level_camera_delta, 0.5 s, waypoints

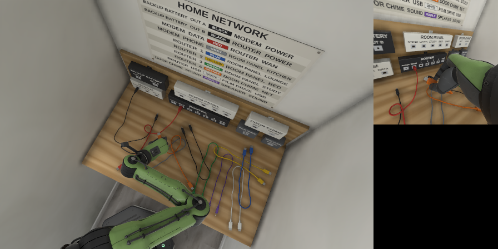R -125 1091 284, 0 88 48, 93 -18 33, 3, tips 18 34 125, 16 60 125, 7 45 62, -10 43 56. Base. Camera 2063, -1 95 31, 100 1 0

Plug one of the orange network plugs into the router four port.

R531516501496512496497t500514495i502486495m500500501r500499500 B500500500
